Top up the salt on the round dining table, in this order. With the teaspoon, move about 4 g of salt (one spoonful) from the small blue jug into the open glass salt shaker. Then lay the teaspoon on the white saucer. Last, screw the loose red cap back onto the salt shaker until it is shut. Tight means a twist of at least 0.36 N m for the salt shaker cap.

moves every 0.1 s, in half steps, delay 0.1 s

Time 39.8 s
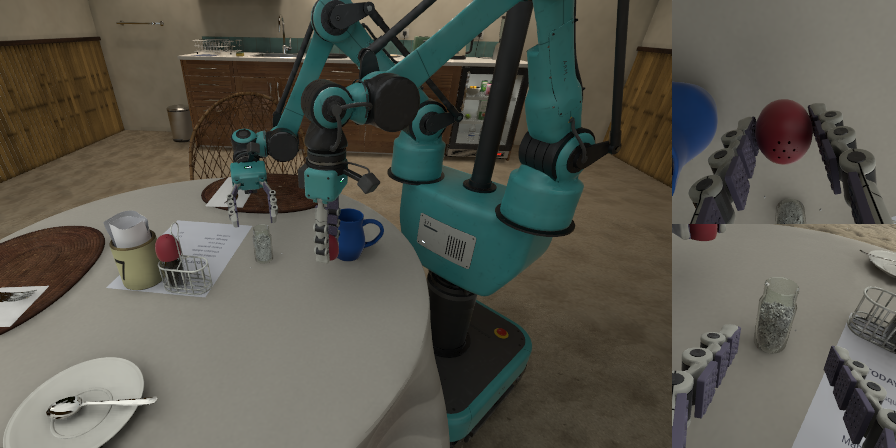C530 R452597427524537411403500474070e496498495 L492591393501600500470500404041e580479424

L386446560501480503500
L386446560501482503500
L386446560501482503500
L393448558499482502500
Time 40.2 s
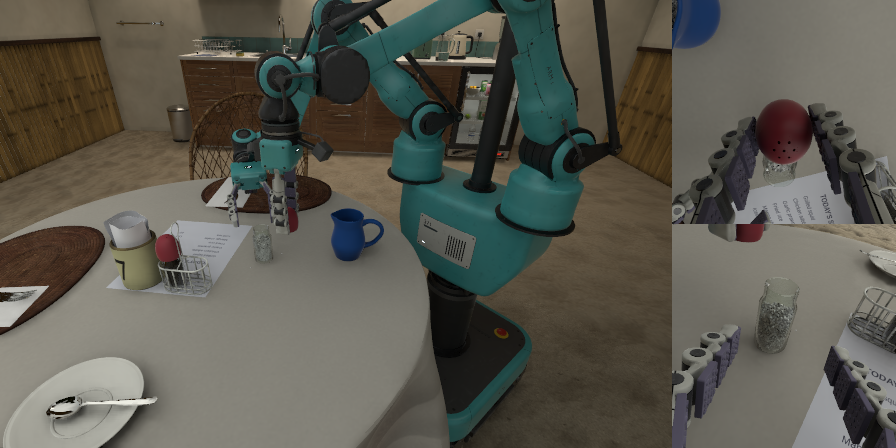C530 R452597427524538411403500474070e496498495 L472582403501600500481500402041e571484426

L424464541
L462480521
hold
L502496501501500503500
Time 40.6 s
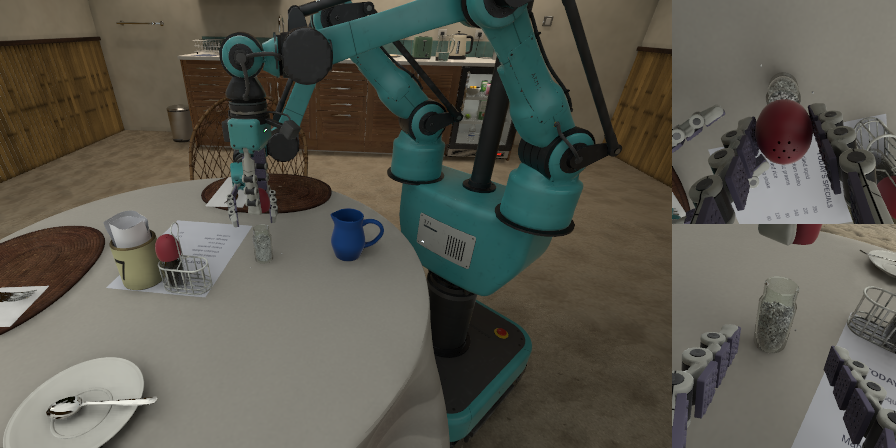C530 R452597427524537411403500474070e496498495 L460577409500600500488500401041e562489428

hold
hold
R514512469500494500500 L503520499
R528528440500490500500 L503542499500498500500
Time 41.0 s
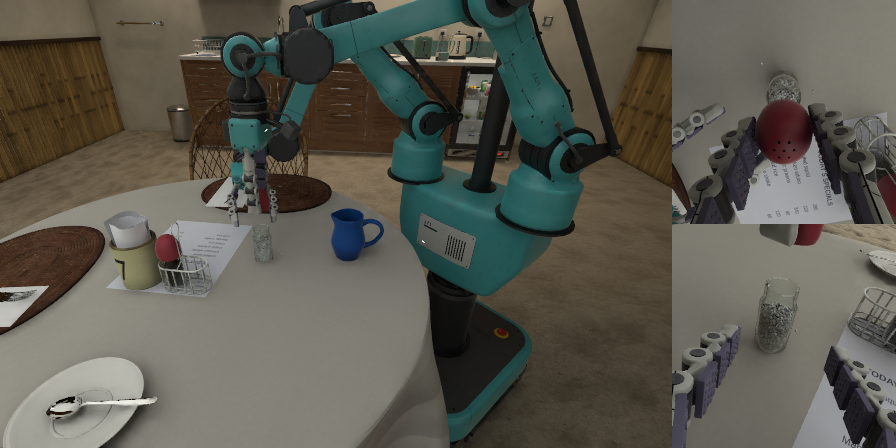C530 R452597427524537411404500474070e496498495 L460577409500600500488500401041e563489428

R536538421499486502500 L501552496
R533536424499488502500 L501542496
R528526438 L503528499
R524518451500496500500 L504518501
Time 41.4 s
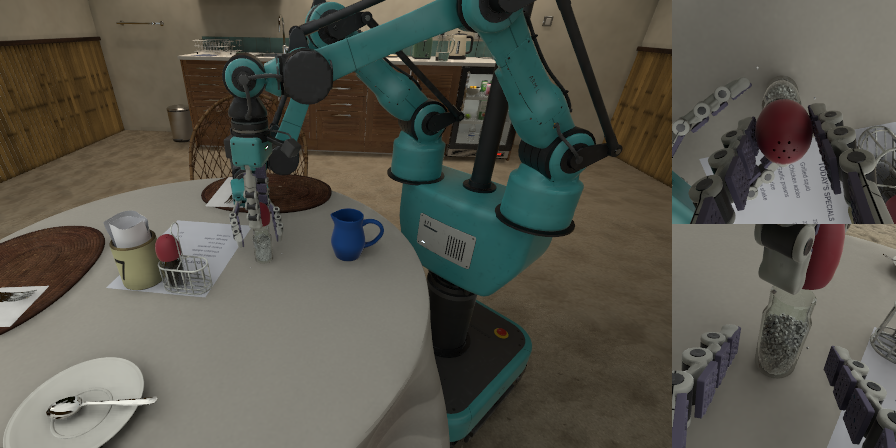C530 R457603415531537412406500467070e493502488 L460585409500600500489500401041e560491428

R514510469
hold
hold
R502496501500500500460
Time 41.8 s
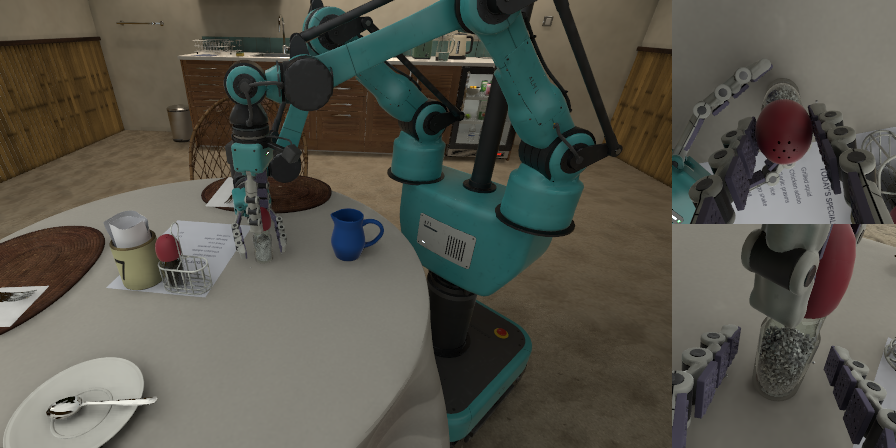C530 R459605410532537413406500466070e493505484 L460587409500600500489500401041e560491427

R502496501500500500460
R502496501500500500460
R503496499500500500460
R503496499500500500460
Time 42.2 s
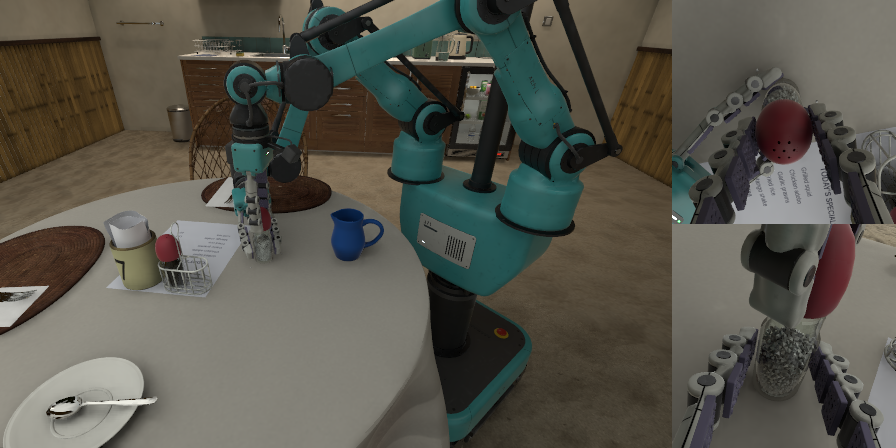C530 R459605410532537413406500466037e493505484 L460587409500600500489500401041e560491427

R503496499500500500490
R502496501500500500490
R502496501499500502490
hold
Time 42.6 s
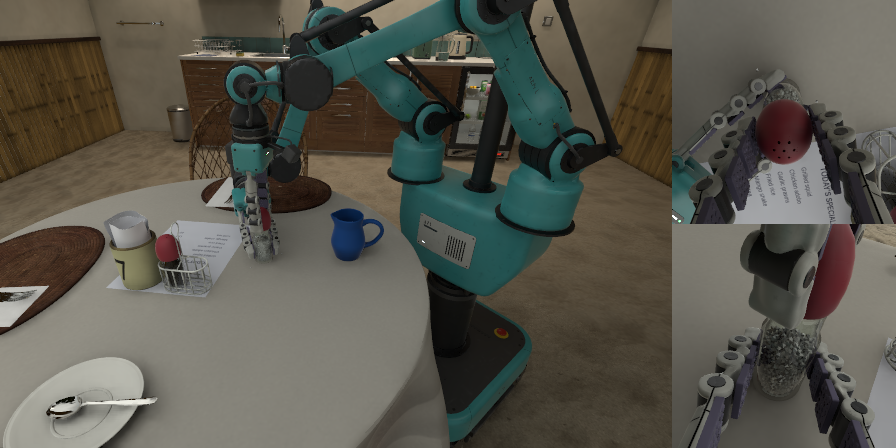C530 R459605410532537413406500466037e493505483 L460587409500600500489500401041e560491427

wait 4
L502498501
L502500501
L502502501
L502504501
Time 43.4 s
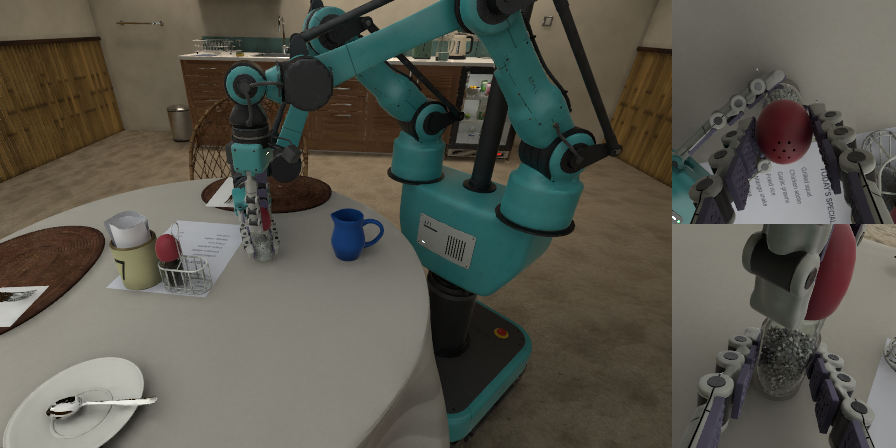C530 R459605410532537413406499466037e493505484 L460587409500600500489500401041e560491427

L502504501
L502504501
L502504501
hold
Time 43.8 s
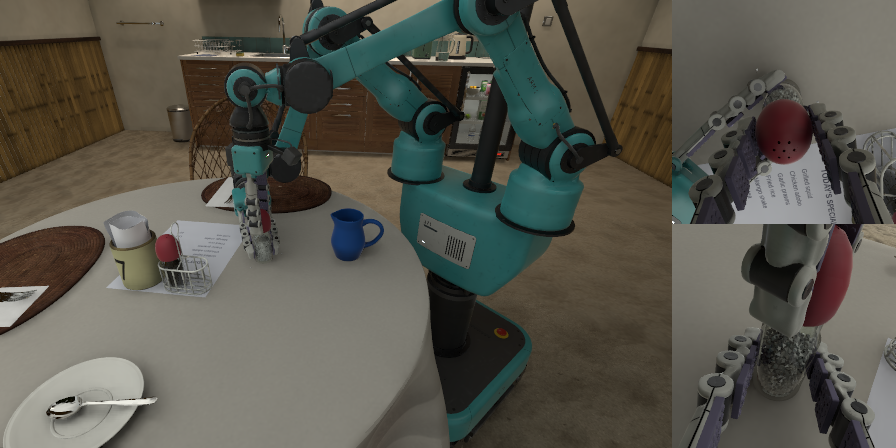C530 R459605410532537413406499466037e493505484 L460588409500600500489500401041e559492427

hold
L502502501
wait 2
L502502501500506500500
L502502501500514500500
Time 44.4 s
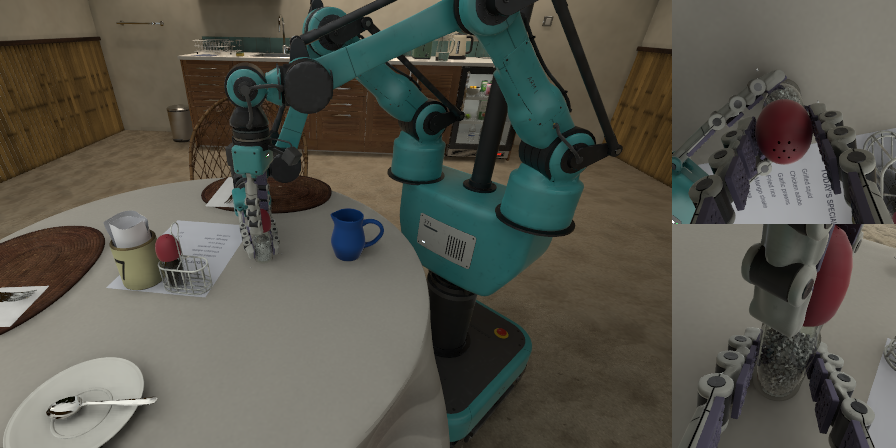C530 R459605410532537413406499466037e492505484 L460588409500600500489500401041e559492427

L502502501500522500500
L502502501500528500500
L502502501500530500500
L504502499500530500500
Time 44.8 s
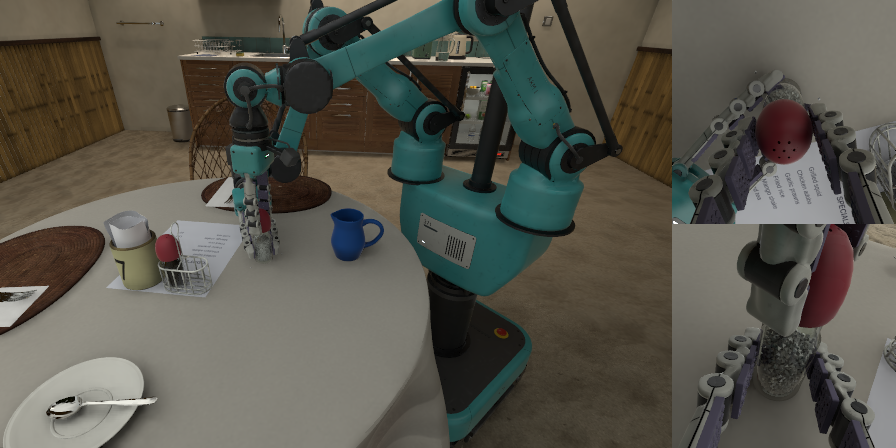C530 R459605410531537413406499466037e492505484 L459588409500600500479500402041e559492427

L505500497500528500500
L503498497500528500500
L503498497500528500500
L501500498500530500500
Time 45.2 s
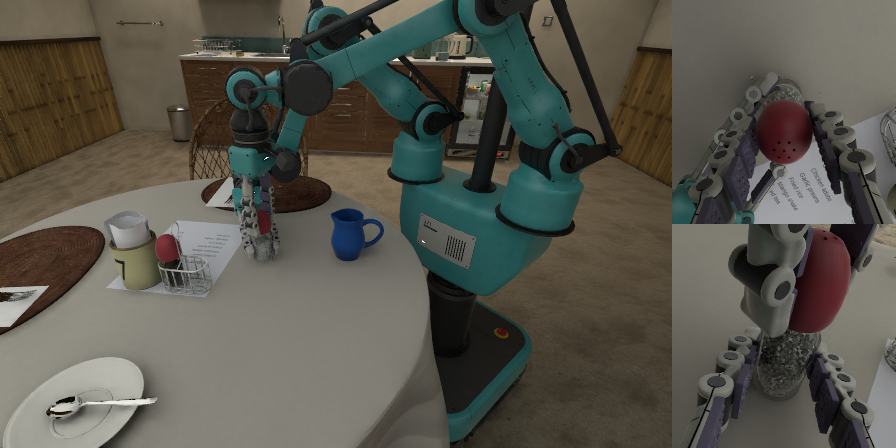C530 R459605410532537413406499466037e493505483 L460589409500600500462500407041e559492427

L500502500500528500500
L501504503500528500500
R502496501500500500500 L503504503499528502500
L504502501499528502500
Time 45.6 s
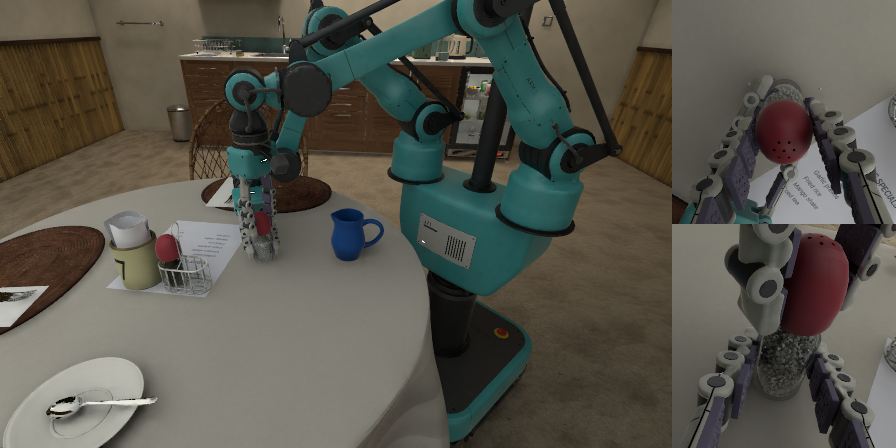C530 R459605410532537413406500466037e493505483 L459590409500600501447501415041e558493427

L506500500500530500500
L505500497500530500500
R502498501 L503502499500526500500
L503504499500520500500
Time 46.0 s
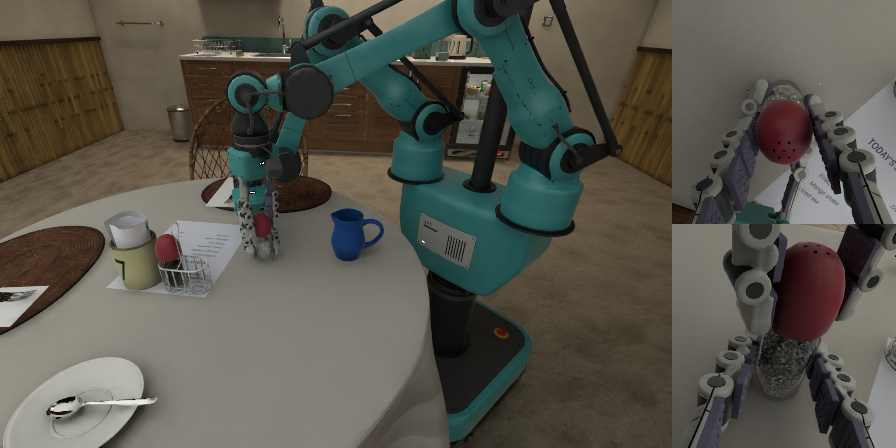C530 R459605410532538413406500466037e493505483 L460591409499600500433500426041e559492427

L502504501500514500500
L503502499500510500500
L503502499500508500500
hold
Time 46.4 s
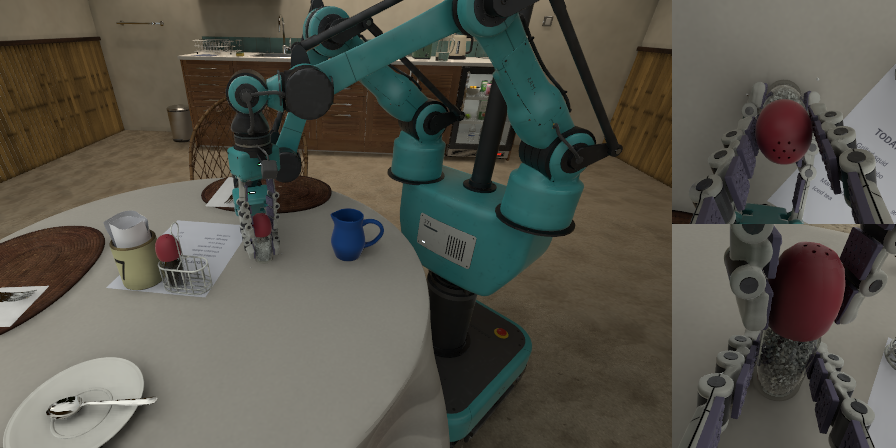C530 R459605410531538413406500466037e493505483 L460591409499600500426500433041e559492427

hold
hold
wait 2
L503502499501504498500
L503502499500536500500
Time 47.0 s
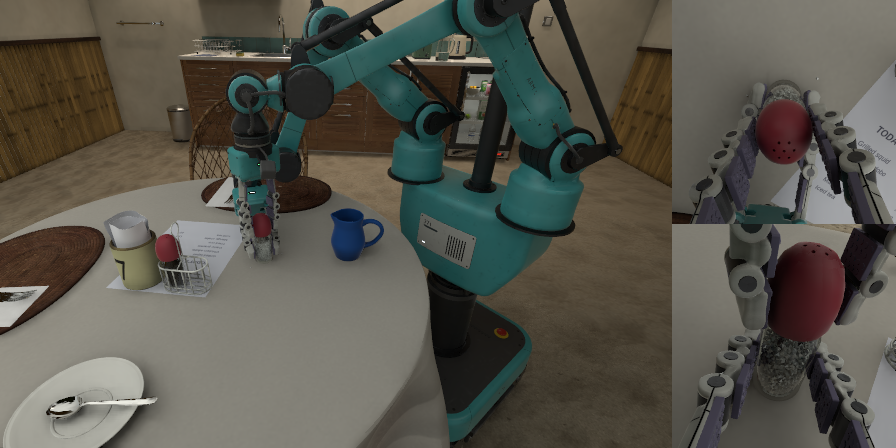C530 R459605410531538413406500466037e493505483 L460591409499600500425500434041e559492427

L503502499500576500500
L503502499500606500500
L503504499500620500500
L503504499500624500500
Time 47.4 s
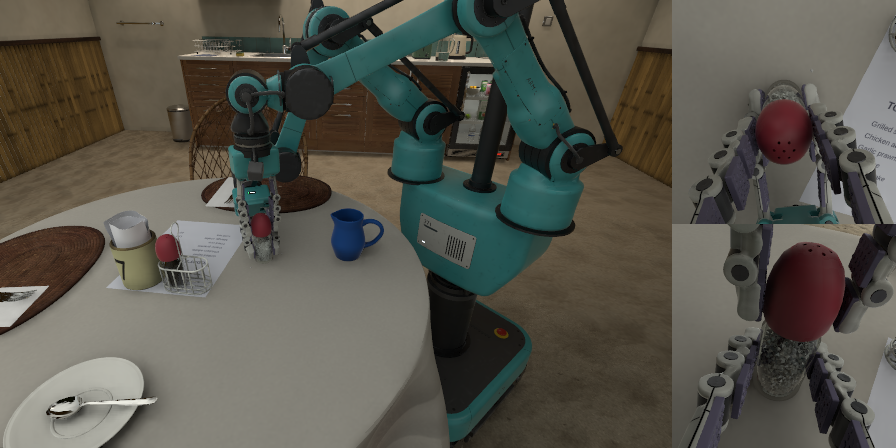C530 R459605410531538413406500466037e493505483 L460591409499600500407499464041e559492427

L503502499498626499500
L503502499498626499500
L503502499500626500500
L503502499500626500500
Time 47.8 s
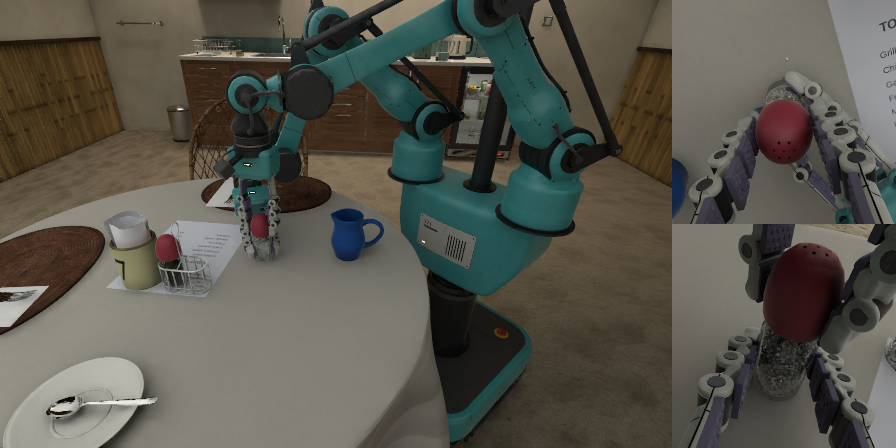C530 R459605410532537413406500466037e493505483 L460591409499600500406499535041e559492427

L503504499500626500500
L503502499498626499500
L503502499498626499500
L503502499498626499500
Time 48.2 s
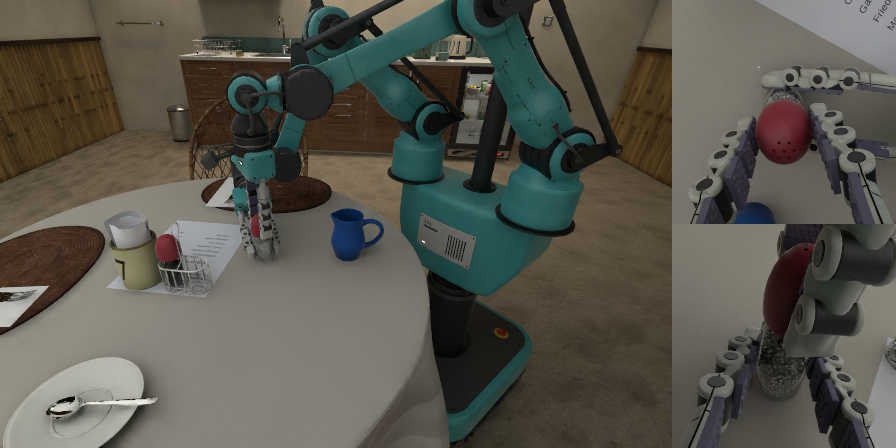C530 R459605410531538413406500466037e493505483 L460591409499600500454499589041e558492427

L503502499500626500500
L503504499500626500500
L503504499500626500500
L503502499498626499500
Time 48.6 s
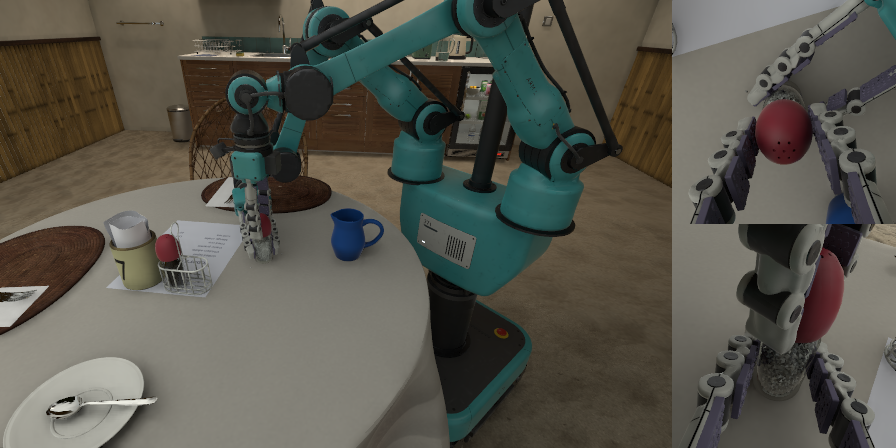C530 R459605410531537413406500466037e493505483 L459591409499600500526500597041e558493427

L503502499498626499500
L503502499500626500500
L503502499500626500500
L503504499500626500500
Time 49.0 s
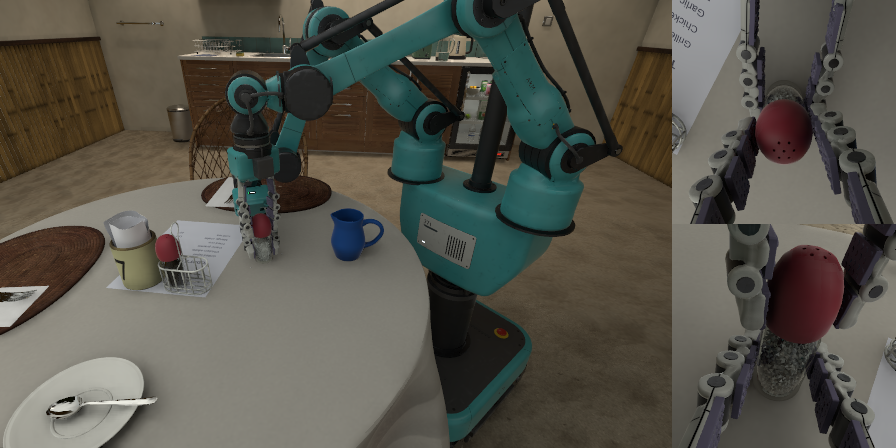C530 R459605410532537413406500466037e493505483 L459591409500600500584500554041e558493427

L503502499500626500500
L503502499500626500500
L503502499500626500500
L503504499500626500500
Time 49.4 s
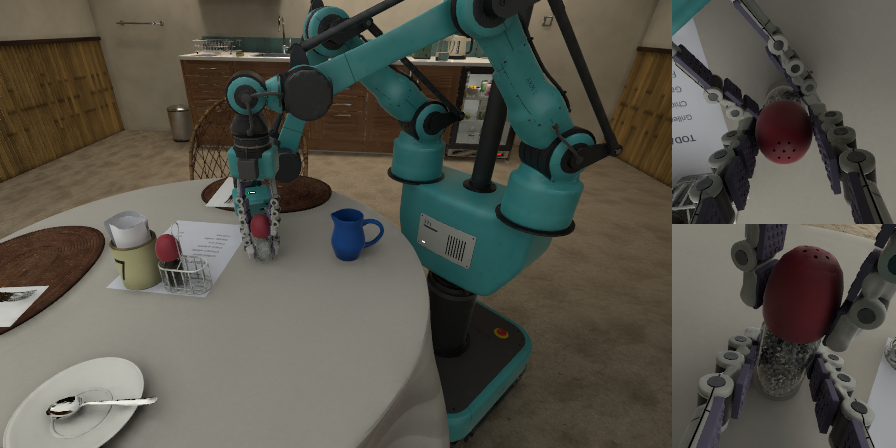C530 R459605410532537413406500466037e493505483 L459591409500600500599500483041e558493427

L503504499500626500500
L503502499500626500500
L503502499500602500500
L503502499500562500500
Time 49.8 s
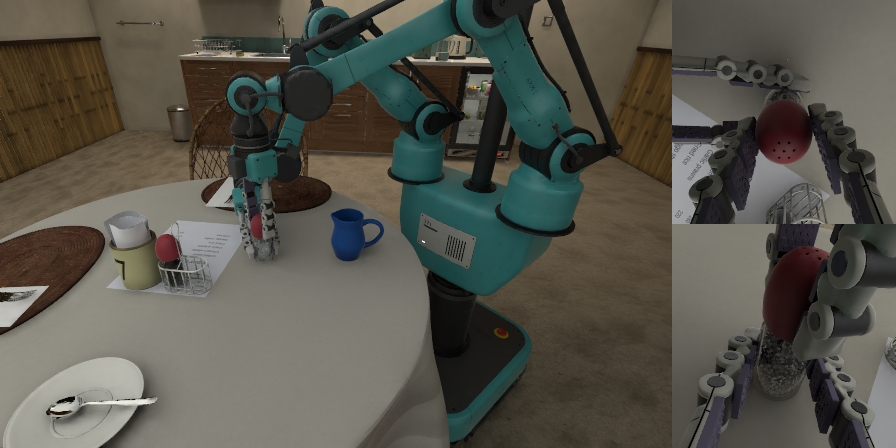C530 R459605410532538413406500466037e493505483 L460591409500600500562500421041e558493427

hold
hold
hold
hold
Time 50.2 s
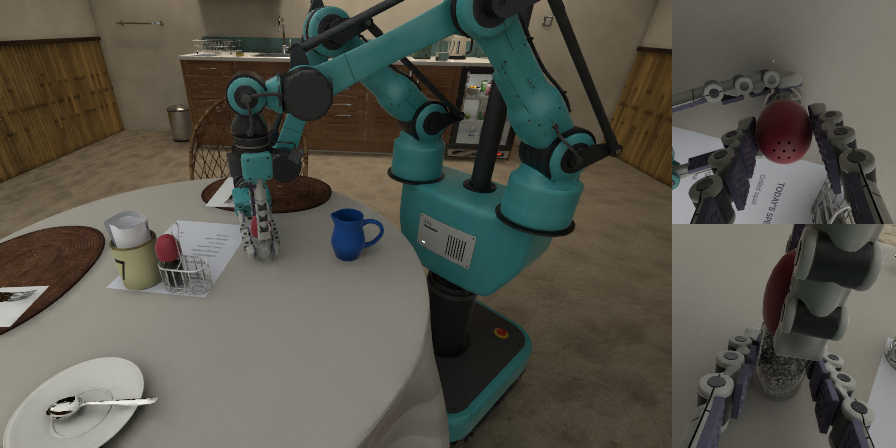C530 R459605410532538413406500466037e493505483 L460591409500600500538500408041e558493427

L503496499
hold
hold
hold
L502496501500500500510
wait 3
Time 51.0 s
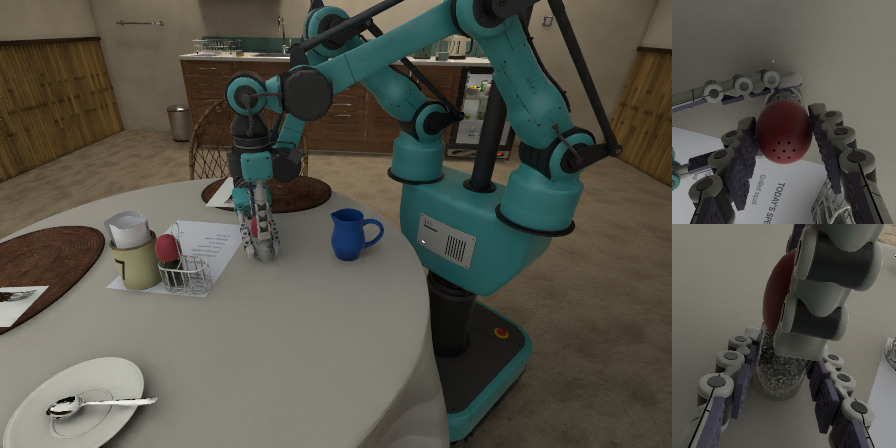C530 R459605410532537413406500466037e493505484 L459591409500600500538500408044e558493427

L503498499500496500500
L503500499500460500500
L503502499500416500500
L503502499500384500500
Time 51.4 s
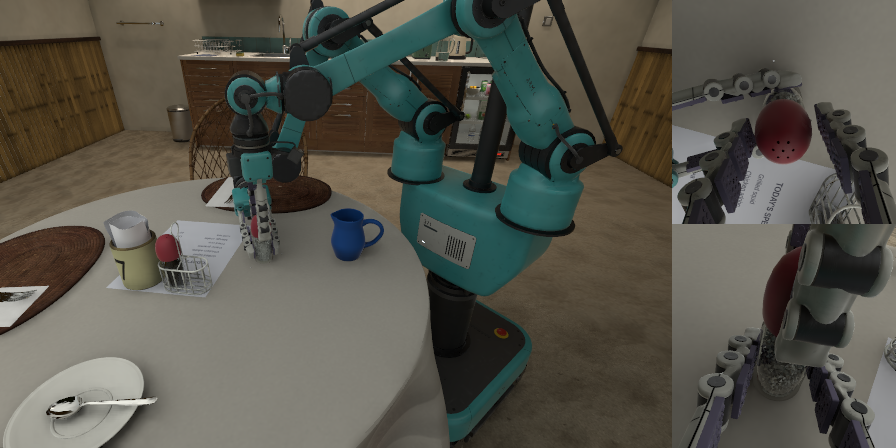C530 R459605410532537413406500466037e493505484 L459591409500600500543500410051e558493427

L503500499500370500500
L503498499500366500500
L502496501500364500500
L502496501500364500500
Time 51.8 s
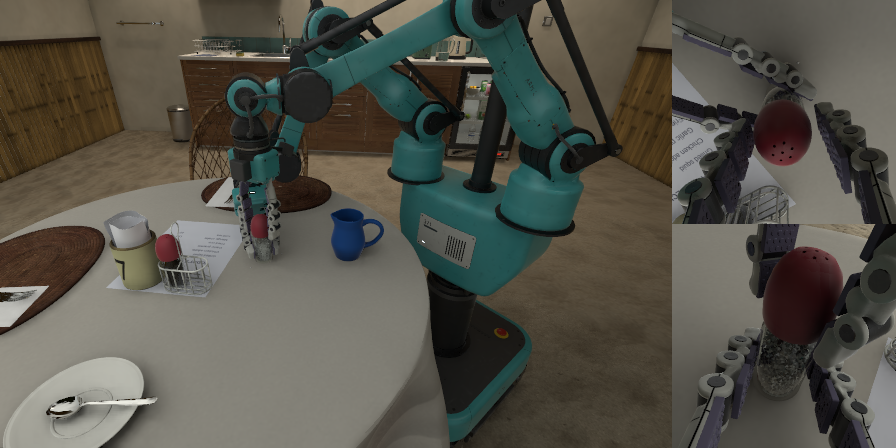C530 R459605410532537413406500466037e493505484 L460592409500600500592500460051e558493427

L502496501500364500500
L502496501500364500500
L503496499500370500500
L503496499500404500500
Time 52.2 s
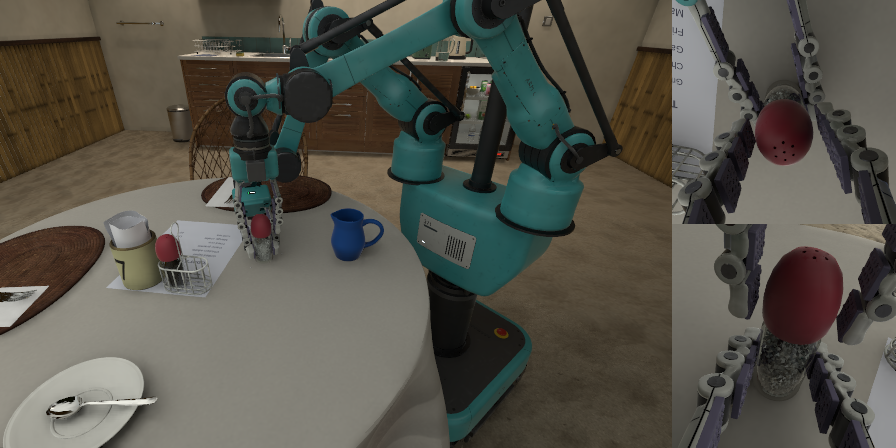C530 R459605410532537413406500466037e493505484 L459592409500600500592500539051e558493427

hold
hold
L502498501500496500460
L502498501500500500460
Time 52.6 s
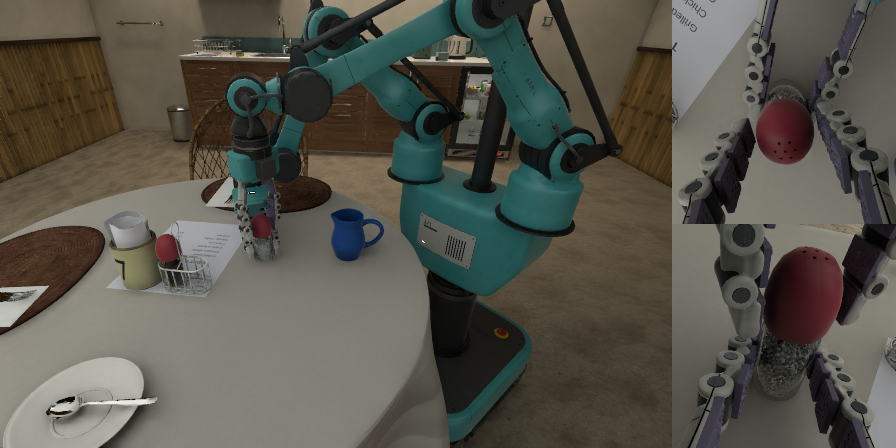C530 R459605410532537413406500466037e493505484 L459592409500600500569500573051e558493427

L502498501500500500460
L503496499500500500460
L503496499500502500500
L503498499499518502500
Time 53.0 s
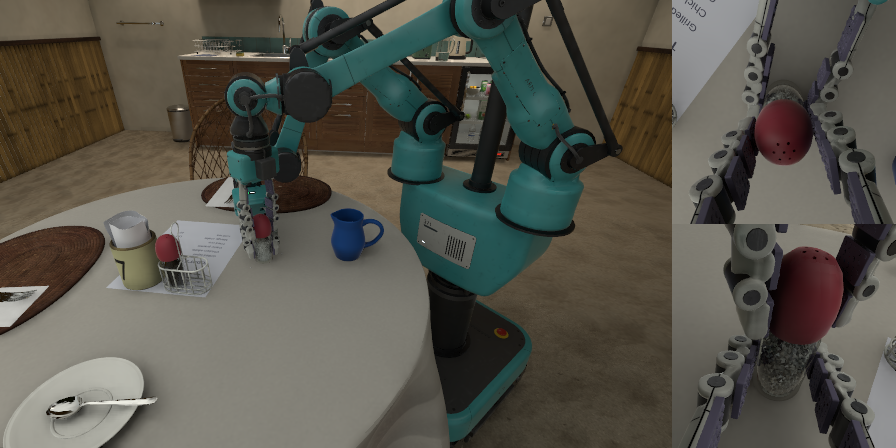C530 R459605410532537413406500466037e493505484 L460592409500600500568500573040e558493427

L503498499499538502500
L502496501499552502500
L502496501500558500500
L502496501500560500500
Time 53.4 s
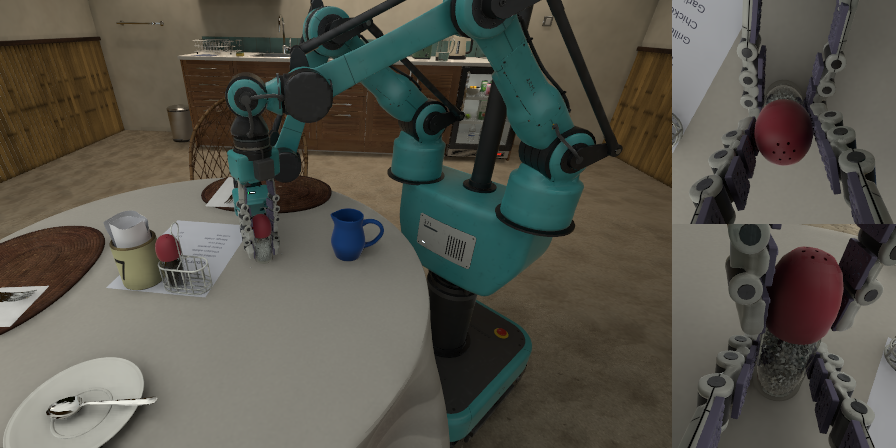C530 R459605410531537413406500466037e493505484 L460592409500600500580500560040e558493427

L502498501500562500500
L503498499500562500500
L503496499500562500500
L503496499500560500500
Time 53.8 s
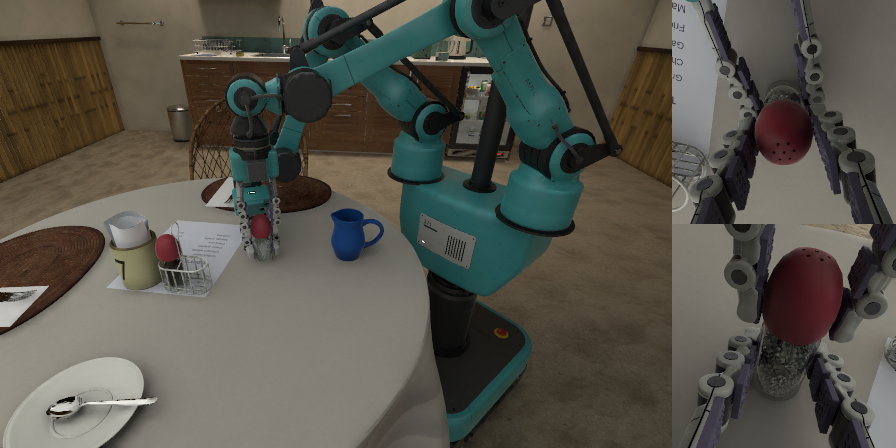C530 R459605410531537413406500466037e493505484 L459592409500600500596500528040e558493427

L503496499500560500500
L502496501500562500500
L504496501500562500500
R502496501500500500500 L502496501500484500500
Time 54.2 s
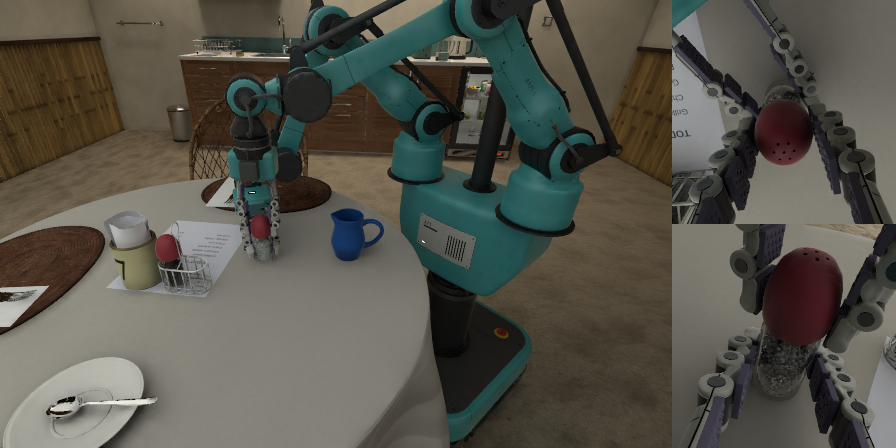C530 R459605410530538412406500467037e493504484 L459592409500600500600500494040e558493427

hold
hold
hold
hold
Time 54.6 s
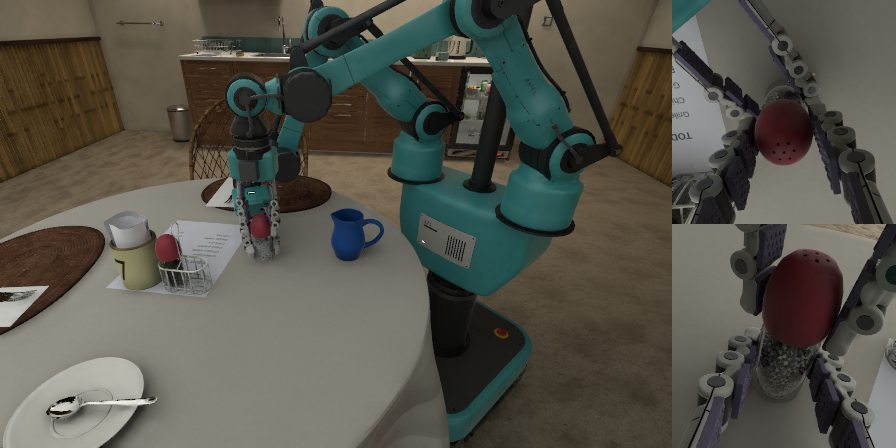C530 R459605410532538413406500465037e493505483 L459592409500600500600500498040e558493427

hold
L503496497500506500500
L503496497500518500500
L503496497500524500500
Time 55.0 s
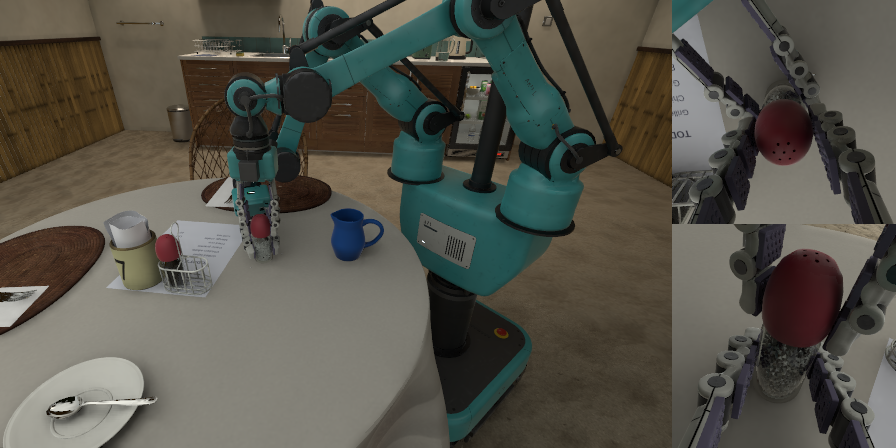C530 R459605410532538413406500466036e493505483 L459592409500600500600500498040e558493427

L504496499500526500500
hold
L504496499498514499500
hold
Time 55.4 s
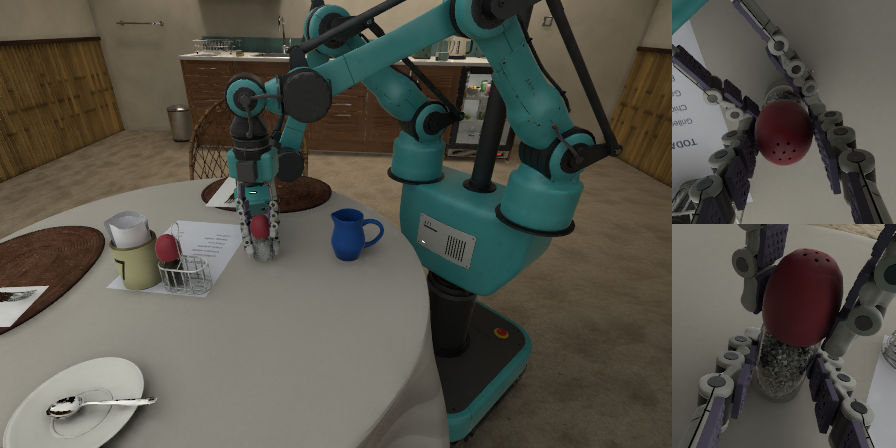C530 R459605410529538412405500469036e493504484 L459592409500600501599500488040e558493427

hold
hold
R502496501500500500500 L502496501500500500500
hold
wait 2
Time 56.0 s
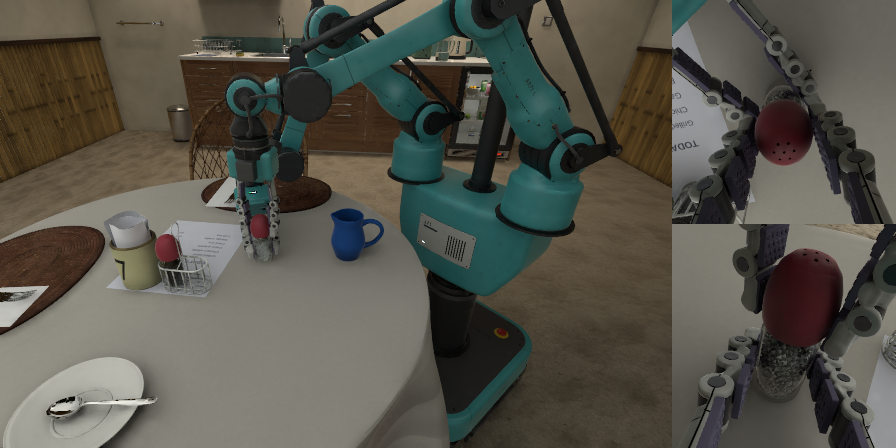C530 R459605410529537412405500469036e493504484 L459592409500600500599500487040e558493427

R503496499500500500527 L503496499500500500523
hold
hold
hold
hold
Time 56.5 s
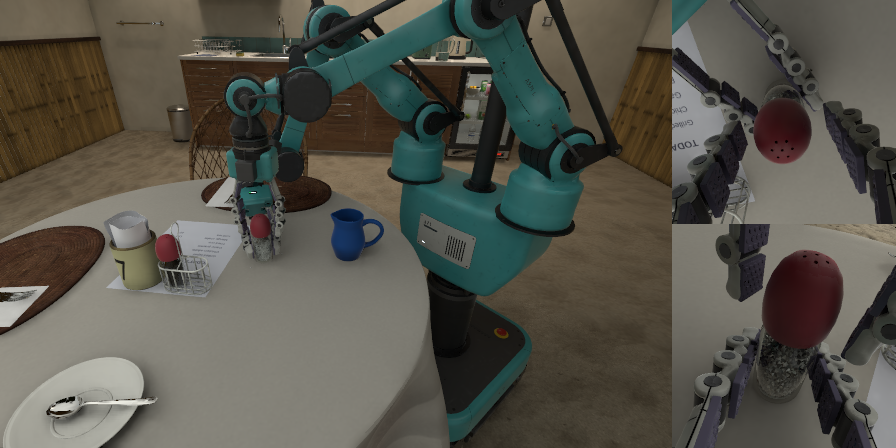C530 R459605410529537412405500469048e493504484 L459592409500600500599500487064e558493427

hold
R498494512500498500500 L504484501500502500500
R490484539500496500500 L504452501500504500500
R481472565 L504418501
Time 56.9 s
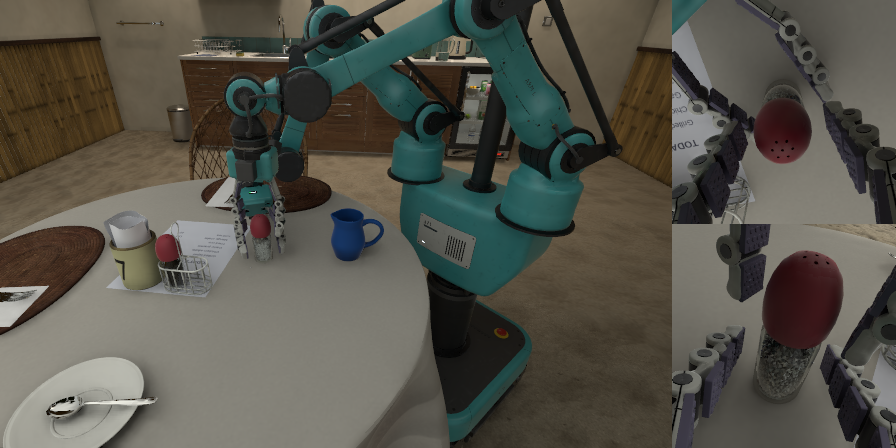C530 R459605410529537412405500469064e493504484 L459591409500600500599500486064e558493427

R475460580 L504398501
R474454582499498502500 L504390499499502502500
R475448578 L503390499
R479450565 L503402499
